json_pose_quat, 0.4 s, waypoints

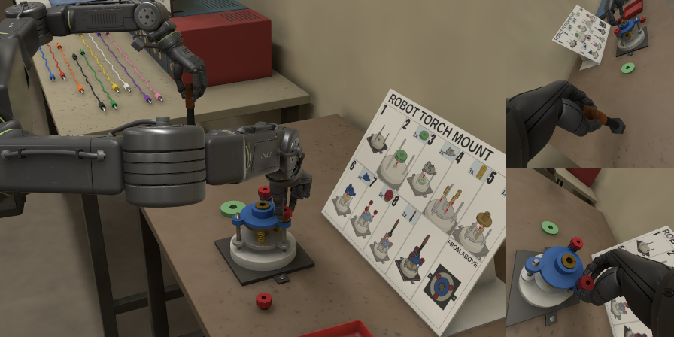R 554 -101 120, 0 0 -100, 57 83 0, 25, tips 14 21 105, 21 58 105, 5 59 105, -9 36 47, -18 35 43. L 463 360 190, 0 0 -100, -76 65 0, 15, tips 13 -24 105, 18 -53 106, 3 -50 105, -10 -45 102, -23 -46 92. Base. Camera 261 -1041 715, 22 86 -46, 97 -25 -2
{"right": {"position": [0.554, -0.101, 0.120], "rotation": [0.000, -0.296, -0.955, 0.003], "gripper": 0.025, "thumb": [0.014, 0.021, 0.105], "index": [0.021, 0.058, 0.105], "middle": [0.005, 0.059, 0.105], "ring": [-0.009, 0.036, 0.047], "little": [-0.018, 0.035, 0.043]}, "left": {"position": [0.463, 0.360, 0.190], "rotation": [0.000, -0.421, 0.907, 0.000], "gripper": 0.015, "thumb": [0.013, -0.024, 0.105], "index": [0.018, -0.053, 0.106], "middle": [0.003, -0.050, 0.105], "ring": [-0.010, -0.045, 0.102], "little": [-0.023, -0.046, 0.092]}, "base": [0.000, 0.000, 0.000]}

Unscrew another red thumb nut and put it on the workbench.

{"right": {"position": [0.555, -0.100, 0.138], "rotation": [0.001, -0.381, -0.925, 0.002], "gripper": 0.044, "thumb": [0.013, 0.011, 0.104], "index": [0.021, 0.066, 0.105], "middle": [0.005, 0.068, 0.105], "ring": [-0.009, 0.034, 0.051], "little": [-0.018, 0.033, 0.047]}, "left": {"gripper": 0.000, "thumb": [0.015, -0.039, 0.100], "index": [0.017, -0.039, 0.101], "middle": [0.004, -0.049, 0.105]}}
